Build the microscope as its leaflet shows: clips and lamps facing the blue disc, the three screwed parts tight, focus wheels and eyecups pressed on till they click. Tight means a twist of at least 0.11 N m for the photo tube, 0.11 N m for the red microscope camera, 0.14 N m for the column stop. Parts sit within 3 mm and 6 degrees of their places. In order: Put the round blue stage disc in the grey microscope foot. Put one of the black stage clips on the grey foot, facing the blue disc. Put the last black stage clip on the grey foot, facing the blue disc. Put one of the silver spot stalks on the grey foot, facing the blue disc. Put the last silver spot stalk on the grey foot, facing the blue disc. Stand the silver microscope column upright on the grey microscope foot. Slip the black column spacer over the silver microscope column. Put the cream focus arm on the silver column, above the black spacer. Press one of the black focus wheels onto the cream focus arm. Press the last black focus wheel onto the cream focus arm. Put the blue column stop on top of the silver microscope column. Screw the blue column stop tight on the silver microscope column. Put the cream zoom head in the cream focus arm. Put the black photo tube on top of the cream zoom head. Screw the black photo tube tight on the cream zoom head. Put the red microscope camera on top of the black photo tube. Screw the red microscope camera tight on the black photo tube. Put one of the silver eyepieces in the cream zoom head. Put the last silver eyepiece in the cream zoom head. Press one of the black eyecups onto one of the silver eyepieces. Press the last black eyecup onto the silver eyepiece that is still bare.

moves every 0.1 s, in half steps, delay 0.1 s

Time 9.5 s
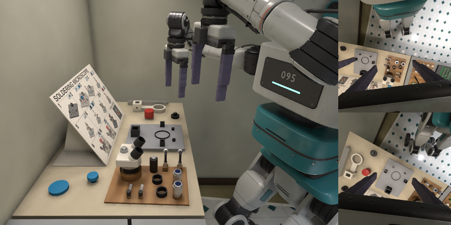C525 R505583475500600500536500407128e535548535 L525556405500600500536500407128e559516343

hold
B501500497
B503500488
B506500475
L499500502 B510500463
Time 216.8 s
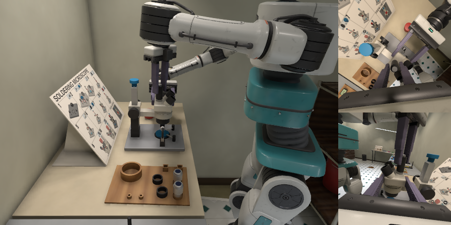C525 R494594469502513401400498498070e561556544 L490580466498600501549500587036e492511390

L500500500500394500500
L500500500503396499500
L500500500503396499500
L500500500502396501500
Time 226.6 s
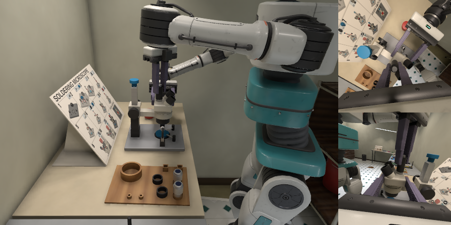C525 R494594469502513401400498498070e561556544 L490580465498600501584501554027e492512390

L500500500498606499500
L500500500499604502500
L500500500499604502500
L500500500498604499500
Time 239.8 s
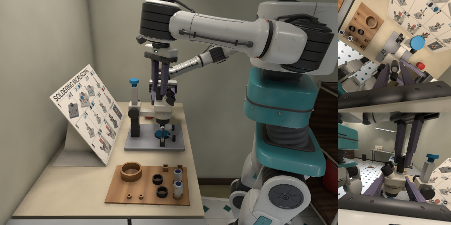C525 R494594469502513401400498498070e561556544 L490581465498600500428499569036e493510391

L500500500500500500494
hold
hold
hold
L500500500500500500494
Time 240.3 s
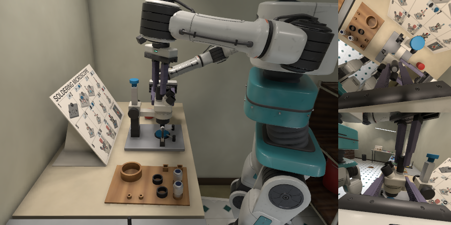C525 R494594469502513401400498498070e561556544 L490581465498600500428499569030e493510391

hold
L500500500500500500494
hold
L500500500500518500500
L500500500500558500500
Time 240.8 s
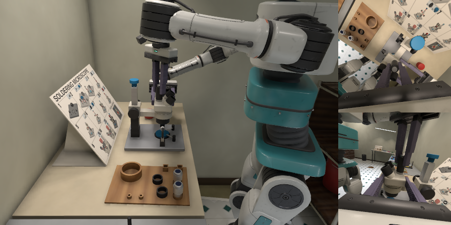C525 R494594469502513401400498498070e561556544 L490581465498600500429499570027e493510391

L500500500498592499500
L500500500498606499500
L500500500498608499500
L500500500497606501500
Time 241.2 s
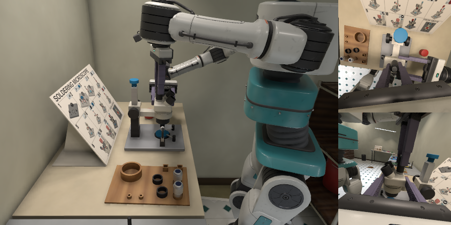C525 R494594469501513401400498498070e562556544 L490581465498600500489500599028e492512390

L500500500499606502500
L500500500500606500500
L501500498498606499500
L500502500498608499500
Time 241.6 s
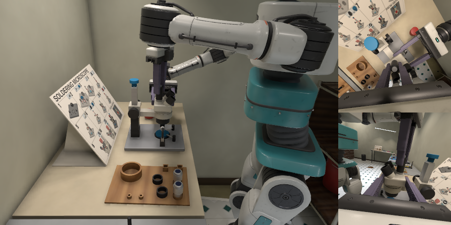C525 R494594469501513401400498498070e562556544 L490580465498600501563501577028e492513390

L500502500497608501500
L500500500497606501500
L500500500498606499500
L500500500498606499500
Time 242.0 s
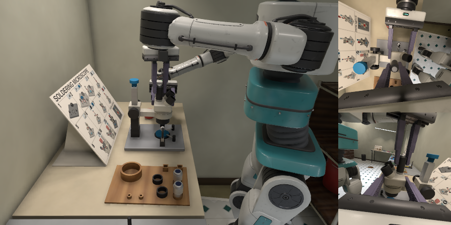C525 R494594469501513401400498498070e562556544 L490581465498600501600502508028e492514390

L500500500499608502500
L500500500499608502500
L500500500497606501500
L500500500497606501500
